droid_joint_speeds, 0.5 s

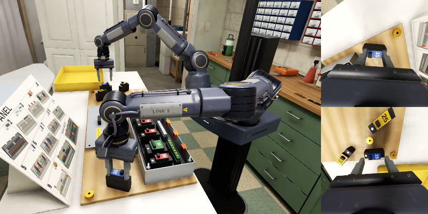R joints 14 44 -43 69 16 62 52, 469 -547 107, 0 1 -100, 98 -21 0, 60. L joints 18 74 57 50 -74 85 -108, 651 189 73, 0 0 -100, 71 -70 0, 43. Torso joints 576. Base. Camera 792 628 532, -47 -76 -45, -86 51 6

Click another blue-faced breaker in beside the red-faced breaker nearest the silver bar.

[0.00, 0.00, 0.00, 0.00, 0.00, 0.00, 0.00, 0.45, -0.02, -0.09, 0.01, 0.02, 0.05, 0.07, 0.09, 0.70, 0.000, 0.000, 0.000, 0.000]
